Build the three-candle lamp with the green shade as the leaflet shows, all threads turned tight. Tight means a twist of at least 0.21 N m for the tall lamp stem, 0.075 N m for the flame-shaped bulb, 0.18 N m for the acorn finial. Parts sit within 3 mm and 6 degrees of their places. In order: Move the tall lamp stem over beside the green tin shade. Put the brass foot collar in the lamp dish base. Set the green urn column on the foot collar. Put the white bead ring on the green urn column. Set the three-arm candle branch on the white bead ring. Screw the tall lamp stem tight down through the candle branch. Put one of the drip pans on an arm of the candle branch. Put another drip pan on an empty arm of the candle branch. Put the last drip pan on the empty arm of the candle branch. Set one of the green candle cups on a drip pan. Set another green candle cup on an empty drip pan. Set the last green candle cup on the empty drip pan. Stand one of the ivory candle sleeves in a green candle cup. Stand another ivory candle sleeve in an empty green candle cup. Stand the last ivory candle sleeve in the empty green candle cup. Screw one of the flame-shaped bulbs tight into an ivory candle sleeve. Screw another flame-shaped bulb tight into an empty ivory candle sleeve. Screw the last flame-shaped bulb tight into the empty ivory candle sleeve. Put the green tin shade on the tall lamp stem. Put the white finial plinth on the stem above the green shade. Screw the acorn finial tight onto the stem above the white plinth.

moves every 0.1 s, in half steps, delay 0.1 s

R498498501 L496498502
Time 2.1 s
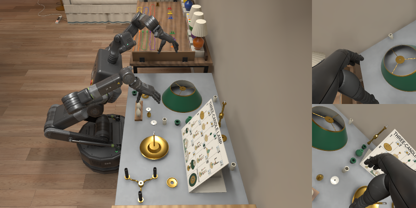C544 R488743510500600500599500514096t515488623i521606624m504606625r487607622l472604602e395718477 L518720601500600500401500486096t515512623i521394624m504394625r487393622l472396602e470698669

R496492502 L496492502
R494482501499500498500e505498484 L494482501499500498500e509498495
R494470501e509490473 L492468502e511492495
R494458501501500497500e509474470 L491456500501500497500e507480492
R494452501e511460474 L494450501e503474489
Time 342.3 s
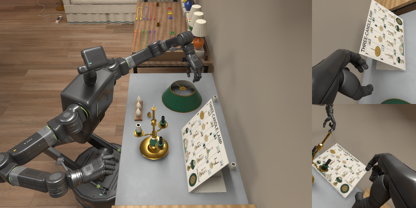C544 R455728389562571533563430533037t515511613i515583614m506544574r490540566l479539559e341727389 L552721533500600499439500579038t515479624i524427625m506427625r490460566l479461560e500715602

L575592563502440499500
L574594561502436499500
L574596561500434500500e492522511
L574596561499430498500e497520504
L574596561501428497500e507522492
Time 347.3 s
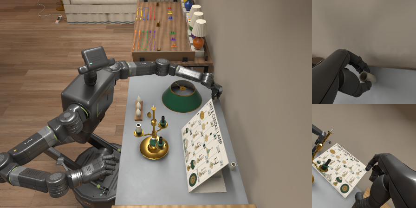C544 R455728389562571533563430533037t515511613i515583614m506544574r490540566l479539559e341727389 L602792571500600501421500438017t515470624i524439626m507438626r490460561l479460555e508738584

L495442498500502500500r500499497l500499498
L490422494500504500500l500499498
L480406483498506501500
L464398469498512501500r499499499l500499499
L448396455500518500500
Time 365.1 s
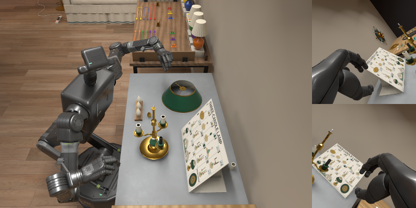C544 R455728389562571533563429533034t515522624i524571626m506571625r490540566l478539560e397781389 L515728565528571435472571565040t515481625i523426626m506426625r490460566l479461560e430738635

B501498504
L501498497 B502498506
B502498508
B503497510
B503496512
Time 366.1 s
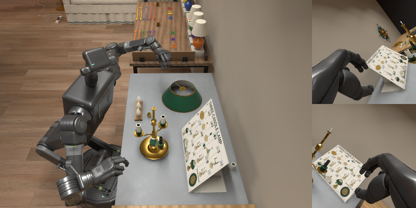C544 R464728389560571538560429537034t515522624i524571626m506571625r490540566l478539560e406781385 L513728569533571437467571563040t515481625i523426626m506426625r490460566l479461560e423738633

B505494517
B505494517
B505494517
B505495517
B505495516
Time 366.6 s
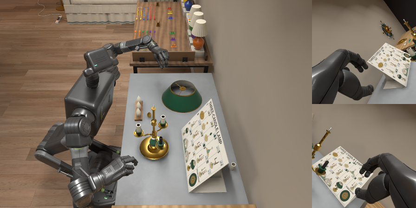C544 R474728390557571541558429541034t515522624i524571626m506571625r490540566l478539560e416781382 L510728572537571439463571560040t515481625i523426626m506426625r490460566l479461560e416738631

B504495516
B504495515
B504495514
B504495513
B503496512
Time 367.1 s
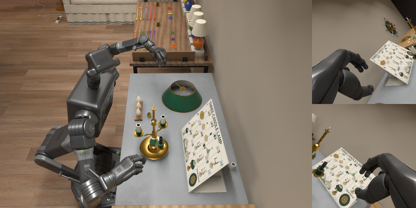C544 R482728391554571545555429544034t515522624i524571626m506571625r490540566l478539560e425781380 L507728575540570442460571558040t515481625i523426626m506426625r490460566l479461560e410738628

B503497510
B503497509
B502497507
B501498505
B501499503
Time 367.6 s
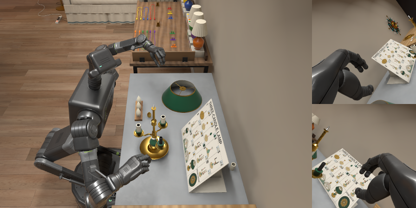C544 R487728392553571547554430546034t515522624i524571626m506571625r490540566l478539560e430781379 L506728577542570443458571556040t515481625i523426626m506426625r490460566l479461560e406738626

hold
hold
hold
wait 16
R500496500 L500496500
R498484501e487484496 L497484499e496480502
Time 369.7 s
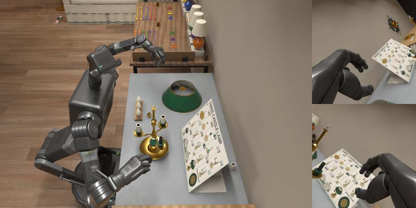C544 R488728392552571547553429547034t515522624i524571626m506571625r490540566l478539560e431781378 L506728577543571443457571556040t515481625i523426626m506426625r490460566l479461560e406738626

R497468499499500498500e476466497 L497468499499500498500e491458505
R495454498e471450497 L497452499e492440506
R497446499e477444494 L498446501e495436507
R500446500e480442492 L500446500e497440508
R502452499e483448498 L502452499e496444506
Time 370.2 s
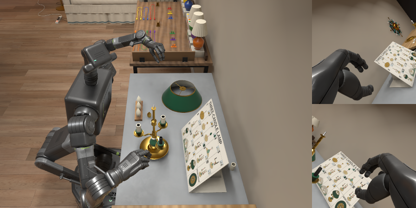C544 R487718392553571547553429547034t515522624i524571626m506571625r490540566l478539560e426771377 L505718577543570443458572556040t515481625i523426626m506426625r490460566l479461560e404727627

R504458498e485452501 L502458499e496446506
R504460500e486456503 L503460501e496446505
R503460501e486456503 L504460500e498446505
R502460499e486456503 L504460498e498446505
R504462498e485454501 L504462498e497444504
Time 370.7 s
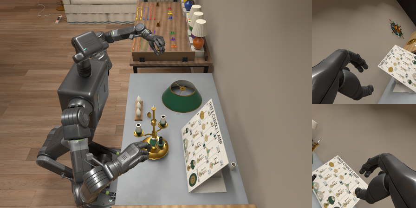C544 R487707392553571547553429547034t515522624i524571626m506571625r490540566l478539560e422757377 L505707577543570443458572556040t515481625i523426626m506426625r490460566l479461560e404712628

R505468497501500502500e484458504 L504468498501500502500e497444504
R504480500e485468506 L504480500e497454504
R504496500e488488504 L504494500e498476501
hold
hold
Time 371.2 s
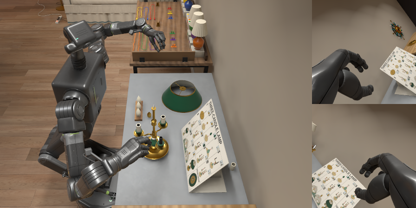C544 R487700392553571547553429547034t515522624i524571626m506571625r490540566l478539560e419749377 L505700577543570443458571556040t515481625i523426626m506426625r490460566l479461560e403700629

hold
hold
hold
R502498499 B502498507
B506493522
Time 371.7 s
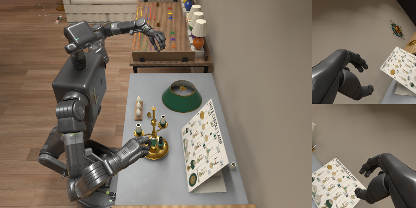C544 R488700392553571547553429547034t515522624i524571626m506571625r490540566l478539560e419749377 L505700577543570443458571556040t515481625i523426626m506426625r490460566l479461560e403701629

B512487540
B517483553
B519481562
B520480564
B518481560
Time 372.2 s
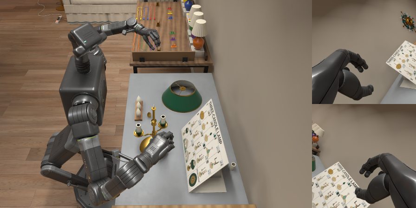C544 R513701400543571556544429555034t515522624i524571626m506571625r490540566l478539560e443749373 L496700585552571452448571548040t515481625i523426626m506426625r490460566l479461560e389700620

B515484551
B511488539
B506494520
hold
hold
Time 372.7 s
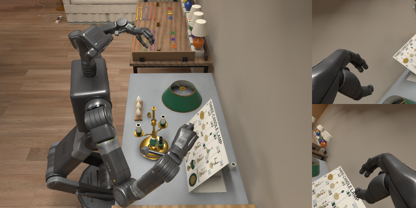C544 R531701409534571562536429561034t515522624i524571626m506571625r490540566l478539560e470749373 L488700590559571460442571540040t515481625i523426626m506426625r490460566l479461560e374701607

hold
hold
hold
hold
hold
